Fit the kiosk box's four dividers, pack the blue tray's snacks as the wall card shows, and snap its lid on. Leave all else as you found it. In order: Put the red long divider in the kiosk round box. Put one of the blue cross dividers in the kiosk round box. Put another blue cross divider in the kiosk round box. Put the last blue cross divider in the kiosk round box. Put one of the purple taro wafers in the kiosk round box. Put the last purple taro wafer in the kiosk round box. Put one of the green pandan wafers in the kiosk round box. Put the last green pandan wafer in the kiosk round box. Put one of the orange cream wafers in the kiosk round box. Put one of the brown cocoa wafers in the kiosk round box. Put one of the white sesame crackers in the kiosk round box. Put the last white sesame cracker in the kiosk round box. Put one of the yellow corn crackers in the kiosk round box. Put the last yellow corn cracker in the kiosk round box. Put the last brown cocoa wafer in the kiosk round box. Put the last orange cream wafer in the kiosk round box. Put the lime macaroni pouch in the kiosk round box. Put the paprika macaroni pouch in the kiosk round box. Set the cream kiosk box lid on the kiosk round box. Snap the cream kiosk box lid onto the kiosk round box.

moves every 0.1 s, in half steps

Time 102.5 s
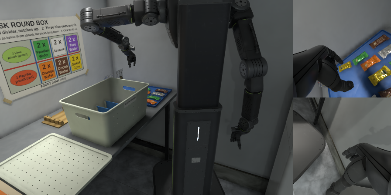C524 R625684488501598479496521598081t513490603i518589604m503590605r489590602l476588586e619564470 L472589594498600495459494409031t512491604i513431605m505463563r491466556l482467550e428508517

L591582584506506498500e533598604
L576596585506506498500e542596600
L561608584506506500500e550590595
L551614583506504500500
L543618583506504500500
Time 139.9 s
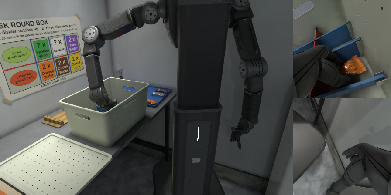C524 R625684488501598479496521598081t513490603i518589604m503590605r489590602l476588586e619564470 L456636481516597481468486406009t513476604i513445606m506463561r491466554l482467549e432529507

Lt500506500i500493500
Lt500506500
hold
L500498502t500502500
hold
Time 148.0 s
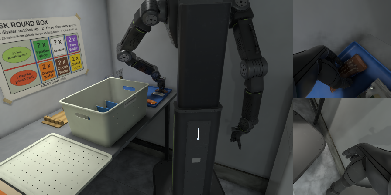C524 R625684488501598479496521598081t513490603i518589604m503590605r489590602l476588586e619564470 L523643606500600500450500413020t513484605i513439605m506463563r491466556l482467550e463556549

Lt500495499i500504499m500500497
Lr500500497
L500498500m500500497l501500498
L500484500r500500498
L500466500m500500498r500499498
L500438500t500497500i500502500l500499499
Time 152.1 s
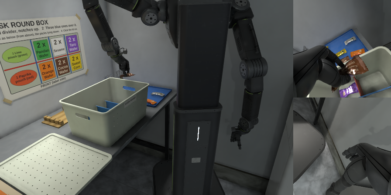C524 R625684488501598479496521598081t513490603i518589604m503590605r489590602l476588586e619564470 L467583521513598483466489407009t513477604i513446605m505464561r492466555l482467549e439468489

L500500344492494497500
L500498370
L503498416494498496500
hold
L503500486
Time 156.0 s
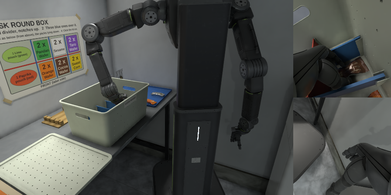C524 R625684488501598479496521598081t513490603i518589604m503590605r489590602l476588586e619564470 L466636499516597481468486406018t512482604i512440605m505464562r492466556l482467550e431525512

L502416502m500500498r500500498
L502386502i500503500l500500498
Re500500502 L502366502t501500500i500501500m500500501r500500501l501500501e487356453
L502356502t500501500
L502352500
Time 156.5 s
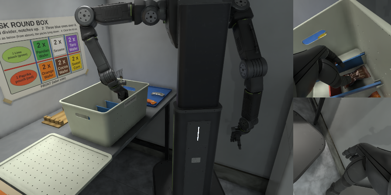C524 R625684488501598479496521598081t513490603i518589604m503590605r489590602l476588586e619564470 L466615499515597480469486406013t513479604i513442605m505464561r492466555l482467550e427502504

L502358502
L504396502e526386468
Le522430465
Le516468461
L500492502t500501500i500499500e515484455
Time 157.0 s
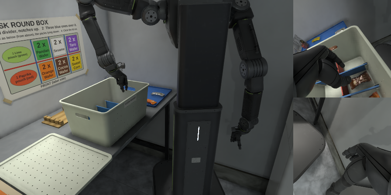C524 R625684488501598479497521598081t513490603i518589604m503590605r489590602l476588586e619564470 L466596499515597480468486406014t513480604i513442605m505464562r492466556l483467550e431481497

L501470512t500506500i500493500e522460463
L500432528502500500500t500512500i500488500
L500420560502502502500t500512500i500488500
L500434596504504504500
L500464626504504504500
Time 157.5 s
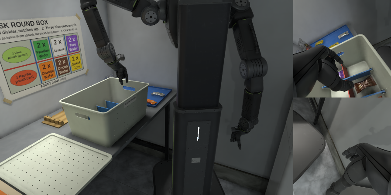C524 R625684488501598479496521598081t513490603i518589604m503590605r489590602l476588586e619564470 L466586506514597481468486406032t512492604i513429606m505464562r492466556l483467550e437469493

L499484640506504504500
L497494646506504504500
L497496648506504504500
L505498648506504504500
L513498649506504504500e474598468
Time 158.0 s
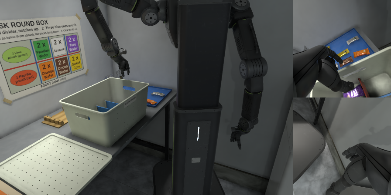C524 R625684488501598479496521598081t513490603i518589604m503590605r489590602l476588586e619564470 L466585534512598483465488407034t513493604i513429605m505464562r492466556l483467550e435473492

L529496646508506503500e471616482
L543496642508506505500e467616516
L563496634508504505500
L580496625508504507500
L597496612508504507500
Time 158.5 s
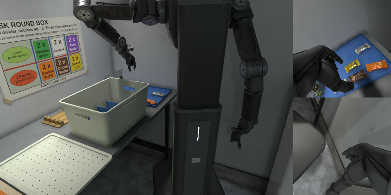C524 R625684488501598479496521598081t513490603i518589604m503590605r489590602l476588586e619564470 L474585561509599487462491408034t513493604i513429605m505464562r492466556l483467550e429495496

L610498599508504505500
L620500591508504505500
L626502584508504503500
L627514578508504503500
L623528574508504503500
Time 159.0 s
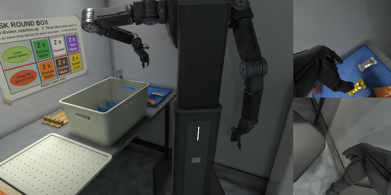C524 R625684488501598479496521598081t513490603i518589604m503590605r489590602l476588586e619564470 L497585579505599491460494409034t513493604i513429605m505464562r492466556l483467550e428510523

L610556565510504505500e553578641
L596584554510506505500
L573610540
L548630525508506503500
L527642510508506503500
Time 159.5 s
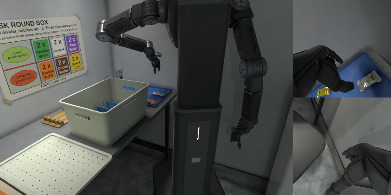C524 R625684489501598479496521598081t513490603i518589604m503590605r489590602l476588586e619564470 L515601590501600496457497410034t513493604i513429605m505464562r492466556l483467550e439526545

L512646501e545582513
L504616496506504504500
L500574494
hold
hold
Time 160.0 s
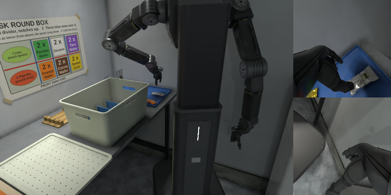C524 R625684488501598479496521598081t513490603i518589604m503590605r489590602l476588586e619564470 L516622590500600500455500411034t513493604i513429605m505464562r492466556l483467550e446538547

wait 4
L500500498
hold
L500498498
L500498498
hold
hold
L500544498
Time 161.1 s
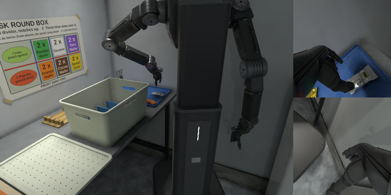C524 R625684488501598479496521598081t513490603i518589604m503590605r489590602l476588586e619564470 L516622590500600500455500411034t513493604i513429605m505464562r492466556l483467550e446538546

L500586498
L500610498
L500600498
L500580498e534542496
L500558498
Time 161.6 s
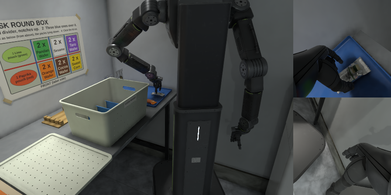C524 R625684488501598479496521598081t513490603i518589604m503590605r489590602l476588586e619564470 L515639590500600500455500411034t513493604i513429605m505464562r492466556l483467550e452548545

L502536498
L500518498500500500500
hold
Lt500496500i500503500
Lt500491500i500508500
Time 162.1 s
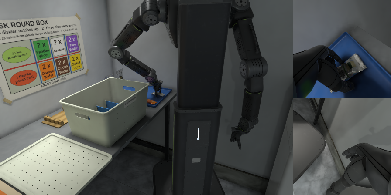C524 R625684488501598479496521598081t513490603i518589604m503590605r489590602l476588586e619564470 L516643590500600500455500411034t513493604i512429605m505464562r492466556l483467550e454550545

Lt500487500i500512500
Lt500488500i500512500
Lt500496500i500506500
Lt500496499i501505499m500500499r500500499l500500499
Lt500496499i501506499m500500498r500500497l500500498
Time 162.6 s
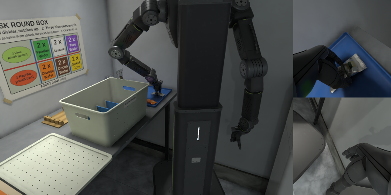C524 R625684488501598479496521598081t513490603i518589604m503590605r489590602l476588586e619564470 L516643590500600500455500411020t512483605i512437605m505464562r492466556l482467550e454550545

Lm500500497
L500500500l500500498
L500486498m500500498r500499498
L500468498t500498500l500499498
L500440500t500497500i500503500
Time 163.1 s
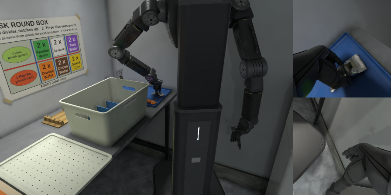C524 R625684488501598479496521598081t513490603i518589604m503590605r489590602l476588586e619564470 L516642590500600500455500411015t512480604i513442605m505464558r492466552l482467547e453549545

L500422500i500503500m500499499r500500499
L500434500t500497500i500503500
Lt500497500i500504500
Li500504499
Lt500496499
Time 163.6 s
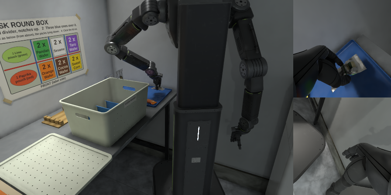C524 R625684488501598479496521598081t513490603i518589604m503590605r489590602l476588586e619564470 L516631590500600500455500411011t513478604i513445605m505463557r492466551l482466546e449543545

Li500503499
Lt500497500
hold
Li500503500
L494476494i500502500
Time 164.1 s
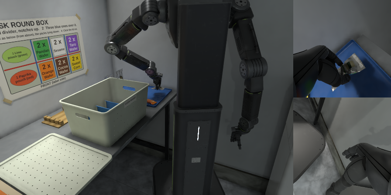C524 R625684488501598479496521598081t513490603i518589604m503590605r489590602l476588586e619564470 L516631590500600500455500411008t513476604i513446605m505463557r492466551l482466546e449543545

L485438483498498500500m500500501l500500501e465456492
L466408466r500500501e444432475
L446402445496496498500t500499500i500501500m500500502
L429408428494496498500r500500502l500501501
L419418417494496498500m500500502
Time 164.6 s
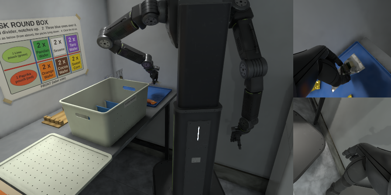C524 R625684488501598479496521598081t513490603i518589604m503590605r489590602l476588586e619564470 L508617583500600499456499410008t513476604i513446605m505463559r492466552l482466547e439532539

L414422413494496498500l500501501
L412424411494494498500m500500502r500500501
L412424411492494499500l501500501
L412426411492494499500
L412426411r500500501
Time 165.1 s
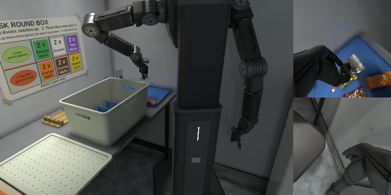C524 R625684488501598479496521598081t513490603i518589604m503590605r489590602l476588586e619564470 L491601566501600495459495409008t513476605i513446605m505463561r492466554l482467549e428512517

L412428411494496498500t500500499
L410430411494494498500
L410434409492494499500
L406440408492494499500t500499500
L404448406492494499500
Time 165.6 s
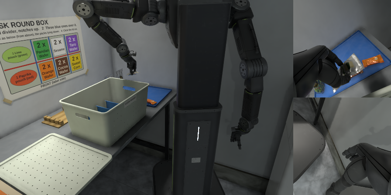C524 R625684488501598479496521598081t513490603i518589604m503590605r489590602l476588586e619564470 L473588548502600491463492408009t512476604i513446605m505463561r492466554l483467549e431487493

L400462404494494498500
L398476402494494498500
L398488400494496498500
L398496400492496499500
L397498398492494499500
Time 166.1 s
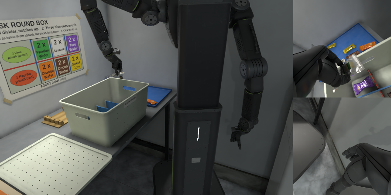C524 R625684488501598479496521598081t513490603i518589604m503590605r489590602l476588586e619564470 L453583529504599487466489407009t513476604i513446605m505463561r492466554l483467549e440470484

L397500398492494499500
L415498415
L444498445
hold
L494500494498500500500
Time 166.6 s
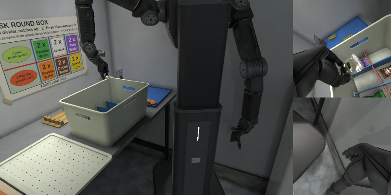C524 R625684488501598479496521598081t513490603i518589604m503590605r489590602l476588586e619564470 L437583514505599484468487406009t513476604i513446605m505463561r492466554l483467549e442468482

L500500500
hold
L502506502
L502542502
L502584502
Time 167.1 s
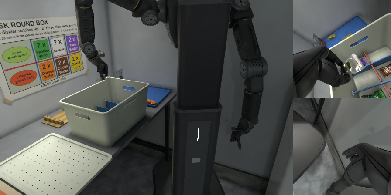C524 R625684488501598479496521598081t513490603i518589604m503590605r489590602l476588586e619564470 L437585514505599484468486406009t513476604i513446605m505463561r492466554l483467549e441469482

L502620502
L502634504
L502638504
L504634504e468626526
L504608504498502500500e464594572
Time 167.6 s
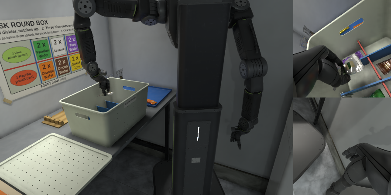C524 R625684488501598479496521598081t513490603i518589604m503590605r489590602l476588586e619563470 L437610514506599484468487406009t513476604i513446605m505463561r492466554l483467549e433493484

L504584502498500502500e464568600
L500564500
L500558500
L500558500
L502562500
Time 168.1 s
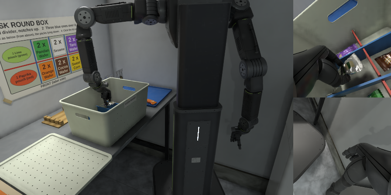C524 R625684488501598479496521598081t513490603i518589604m503590605r489590602l476588586e619564470 L437625514506598484468486406009t513476604i513446605m505463561r492466554l483467549e428505503

L504566500
L506566500i500501500l500500501e510576560
L508550499t500501500i500499500m500500501
Lt500504500i500496500r500500501
Lt500506500i500494500
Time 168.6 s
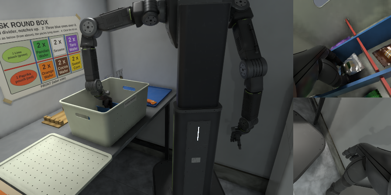C524 R625684488501598479497521598081t513490603i518589604m503590605r489590602l476588586e619564470 L438636513506598484468486406011t512477604i513445605m506463562r492466555l482467550e429518515

Li500494500
hold
hold
hold
Lt500501500
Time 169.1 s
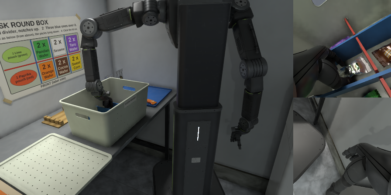C524 R625684488501598479496521598081t513490603i518589604m503590605r489590602l476588586e619564470 L438636513506598484469486406018t513482604i513439605m506463562r492466555l482467550e429519515

Lt500502501
hold
hold
hold
hold
hold
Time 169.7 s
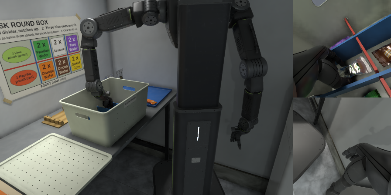C524 R625684488501598479496521598081t513490603i518589604m503590605r489590602l476588586e619564470 L438636513506598484469486406019t512483605i513439605m506463562r492466555l482467550e429519515

hold
L502478502t500497499i500501500
L502454500t500493498i500505499r500500499
L502416500t501489498i501509499m500500497r500500497l500500498
Re500498500 L502386500t501491498e495376414
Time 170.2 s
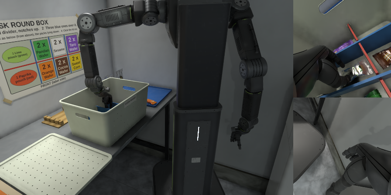C524 R625684488501598479496521598081t513490603i518589604m503590605r489590602l476588586e619564470 L438629513505598483469486406009t513475603i513445604m506463560r492466554l482467549e428512510

L502364502t500502501i500499501m500500501r500500501l500500501e507358413
L500352502i499496501m500500502
L498348504
L500348504m500500501
L500350504
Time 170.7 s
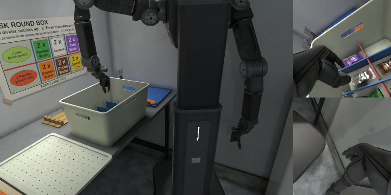C524 R625684488501598479496521598081t513490603i518589604m503590605r489590602l476588586e619564470 L438600513505599483469486406013t513479604i513442605m506463562r492466555l482467550e431484495

L502358504t500501500
L504396504
hold
hold
hold
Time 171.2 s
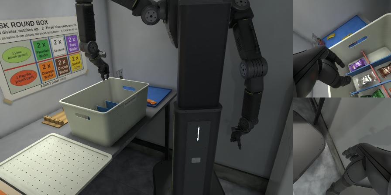C524 R625684488501598479496521598081t513490603i518589604m503590605r489590602l476588586e619564470 L439584514505598483468486406014t513479604i513442605m506463562r492466555l482467550e438466496

hold
hold
B499509499
B497523497
L496500500 B495537495
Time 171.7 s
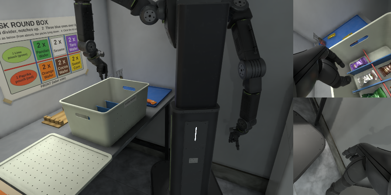C524 R620684487500598479497521598081t513490603i518589604m503590605r489590602l476588586e615564469 L435583514504598483468486406014t513479604i513442605m506463562r492466555l482467550e434466496

B494544494
B494544494
B495536495
B497522497
hold
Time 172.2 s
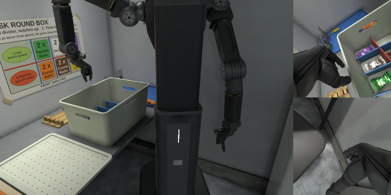C524 R601684483501598479499521598081t513490603i518589604m503590605r489590602l476588586e596564465 L414585512506598483466486407014t513479604i513442605m506463562r492466555l482467550e416465495

hold
hold
hold
hold
hold
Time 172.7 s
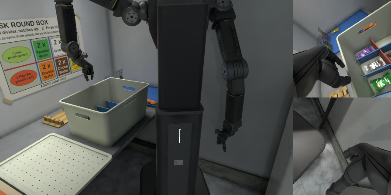C524 R602684483500598479499521598081t513490603i518589604m503590605r489590602l476588586e596564465 L416584512505598483466486407014t513479604i513442605m506463562r492466555l482467550e415466495

hold
hold
hold
hold
hold
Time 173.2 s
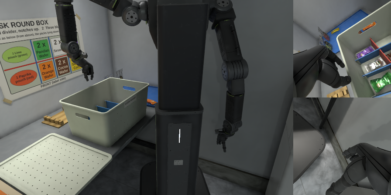C524 R602684483500598479499521598081t513490603i518589604m503590605r489590602l476588586e596564465 L416584512505598483466486407014t513479604i513442605m506463562r492466555l482467550e415466495

hold
hold
L544498523500500498500t500503500i500497500
L583498547502502496500t500508500i500492500
L618498565t500513500i500487500
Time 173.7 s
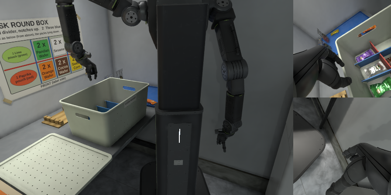C524 R602684483500598479499521598081t513490603i518589604m503590605r489590602l476588586e596564465 L423584516506598484466487407021t512484604i513437605m506463562r492466555l482467550e416466494

L631498572502504494500
L631498578504504494500
L626498586503504492500
L612498599503504492500
L595496614503504492500
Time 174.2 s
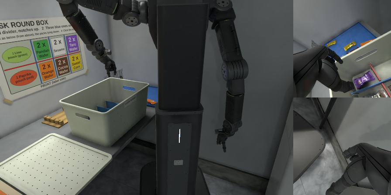C524 R602684483500598479499521598081t513490603i518589604m503590605r489590602l476588586e596564465 L447584532510598485464490407034t512493604i513429605m506463562r492466555l482467550e414476483

L568496630503504492500
L541498642503504492500
L511500648503504492500
L491504651504504494500
L477516648504504494500
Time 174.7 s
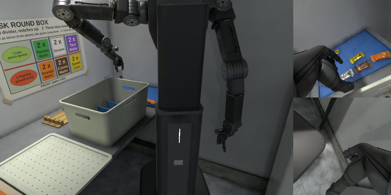C524 R602684483500598479499521598081t513490603i518589604m503590605r489590602l476588586e596564465 L453585560515598486460493409034t512493604i513429605m506463562r492466555l482467550e407492495

L471532642503502492500
L470562624505502492500
L473590606505502492500
L479618575506502494500
L485636549506502494500
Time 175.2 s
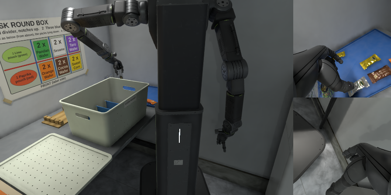C524 R602684483500598479499521598081t513490603i518589604m503590605r489590602l476588586e596564465 L449599582521597487457497410034t512493604i513429605m506463562r492466555l482467550e405507514

L490648525506502496500
L491646509504502496500
L492610501
L492566495
hold
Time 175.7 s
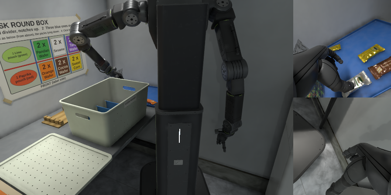C524 R602684483500598479499521598081t513490603i518589604m503590605r489590602l476588586e596564465 L448621584524596488456500410034t512493604i513429605m506463562r492466555l482467550e409525522

hold
hold
L500500500
L500524500500498502500
L502566502500496502500e521552511
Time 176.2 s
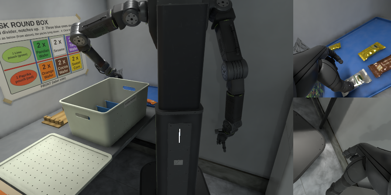C524 R602684483500598479499521598081t513490603i518589604m503590605r489590602l476588586e596564465 L447623584523597488456500410034t512493604i513429605m506463562r492466555l482467550e410526522

L502598500500494500500e535582508
L502606500e544596501
L502590498e542582495
L502570498e536564496
L502548498e526542498
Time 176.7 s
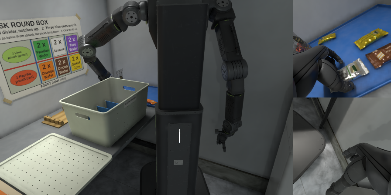C524 R602684483500598479499521598081t513490603i518589604m503590605r489590602l476588586e596564465 L448641584524596489458500409034t512493604i513429605m506463562r492466555l482467550e417541523

hold
hold
hold
Lt500494500i500505500
Lt500488500i500511500
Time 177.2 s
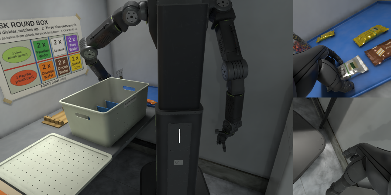C524 R602684483500598479499521598081t513490603i518589604m503590605r489590602l476588586e596564465 L448643584524597489459500409031t513491604i513430605m506463562r492466555l482467550e419544523

Lt500488500i500512500
L500502500t500489500i500511500
Lt500496499i500505499m500500499r500500499l500500499
Lt500496499i501505499m500500498r500500498l500500498
Lt500496499i501505499m500500497
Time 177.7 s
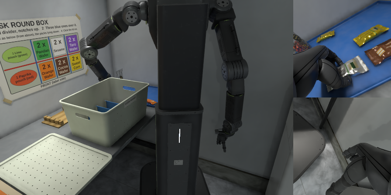C524 R602684483500598479499521598081t513490603i518589604m503590605r489590602l476588586e596564465 L448643584524597489459500409016t513481604i513442605m506463561r492466554l482467549e419544523

Lr500500498l500500498
L502492500m500500497r500500498l500500498
L502476500
L502452502t500497500r499500498l500499499
L500426502t500497500i500502500
